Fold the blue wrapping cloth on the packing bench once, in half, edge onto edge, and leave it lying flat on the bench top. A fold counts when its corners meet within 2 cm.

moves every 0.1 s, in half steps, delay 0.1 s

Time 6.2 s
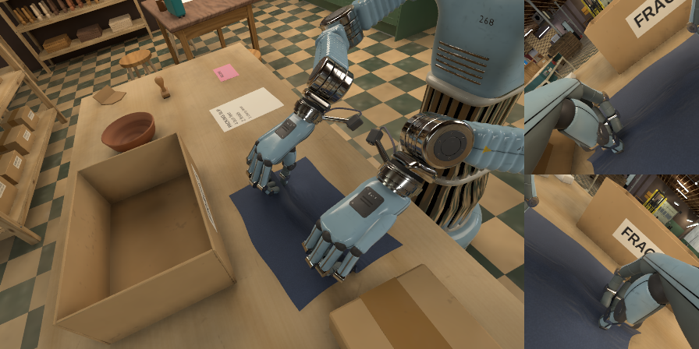C547 R490617351500600500413500451007t516572628i525597627m506595627r489596622l472598606e542576444 L514617308500600500587500550002t516423627i525404627m506405627r489404622l472402606e621590328

R500502502i500495500m500495500r500495500l500496500 Li500505500m500505500r500505500l500504500
Ri500499500m500501500 L500496500t500493498i500505500
Rt500503498i499499500m500500499
Rt501507496i499496499m500496499 Lt500494498i499503499m500501499
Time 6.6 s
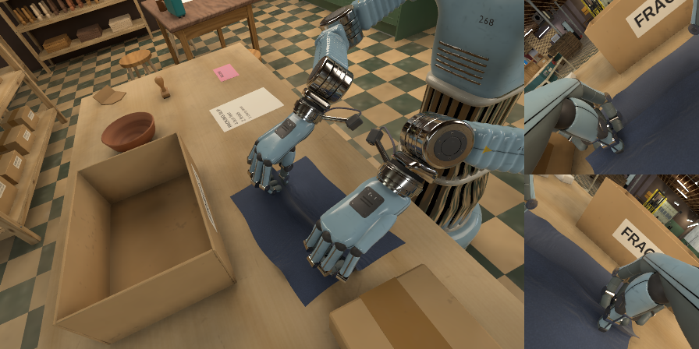C547 R490617351500600500413500451004t516571628i525592627m506592627r489590622l472593606e542576444 L514617308500600500587500550000t516423627i526408628m506408628r489409622l472407606e621589327

R500500500t501513495i499492498m500494499 Lt501491497i498505498m500503498
Rt501511497 Lt501488496i498507498m500504498
Li498507498
hold
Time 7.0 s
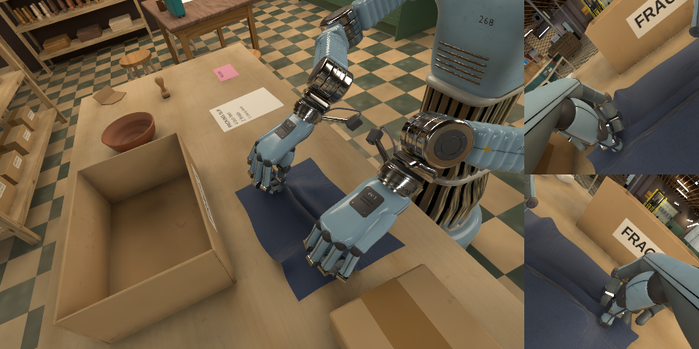C547 R490617351500600500413500451000t517576625i526590627m507590627r489590622l472593606e542576444 L514617308500600500587500550000t516423627i526408628m507407627r489410622l472407606e621589327

Lt501488496m499505499
hold
hold
R500494502 L500494500
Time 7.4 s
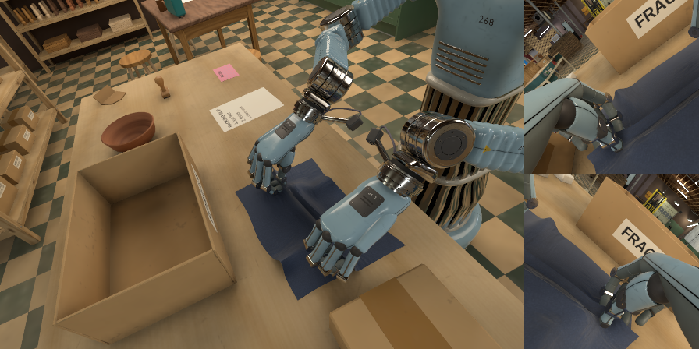C547 R490617351500600500413500451000t517576626i526590627m507590627r489590622l472593606e542576444 L514617308500600500587500550000t515422627i526408628m506407628r489410622l472407606e621589327

R500470502497500506500 L498470500497500506500i498507498
R498442500495500510500 L496442500495500510500
R490424497493500511500e489466505 L490422495493500511500
R481418492493500511500e492458497 L483416490493502511500
